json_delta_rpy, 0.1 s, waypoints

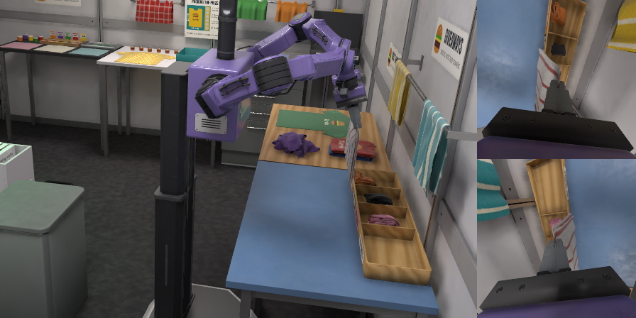R 513 -137 1192, 35 2 -94, -93 -5 -35, 3. L 505 60 1194, 36 2 -93, 93 4 36, 3. Base. Camera 391 -1830 1709, -14 92 -37, 98 17 6

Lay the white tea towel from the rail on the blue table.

{"right": {"position": {"x": 0.0, "y": 0.0, "z": -40.0}, "rotation": {"roll": 0.0, "pitch": 1.5, "yaw": -0.5}, "grip": 0.04}, "left": {"position": {"x": 0.0, "y": 0.0, "z": -40.0}, "rotation": {"roll": 0.4, "pitch": -3.1, "yaw": 0.2}, "grip": 0.04}}
